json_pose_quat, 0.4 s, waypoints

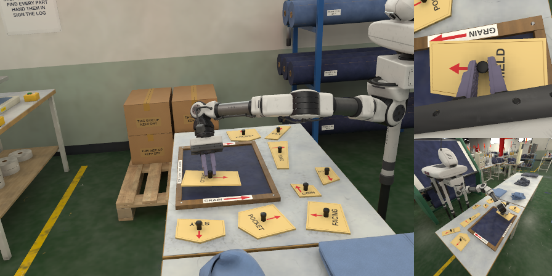R 880 108 76, -5 64 -77, 100 8 0, 17. Base. Camera 899 1260 647, -1 -93 -36, -100 4 -7
{"arm": {"position": [0.880, 0.108, 0.076], "rotation": [0.251, -0.638, -0.691, -0.229], "gripper": 0.017}, "base": [0.000, 0.000, 0.000]}

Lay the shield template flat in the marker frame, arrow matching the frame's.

{"arm": {"position": [0.879, 0.130, 0.051], "rotation": [0.265, -0.588, -0.734, -0.214], "gripper": 0.000}}
